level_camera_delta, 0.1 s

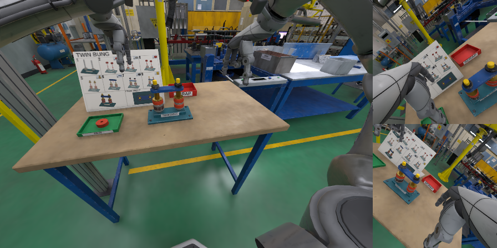R 156 133 423, 0 100 -1, -34 1 94, 60, tips 10 -2 134, 16 100 136, 6 47 80, -11 44 71. L -220 112 495, -1 100 0, 17 0 -98, 60, tips 10 2 134, 16 -101 136, 7 -47 80, -11 -43 72. Base. Camera 371, 0 63 78, 100 0 0

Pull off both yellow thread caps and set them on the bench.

R462506525501492500487t502510499i500490495m500500500r500500500 L523516510500519499488t502491500i500509497m500500500r500500500
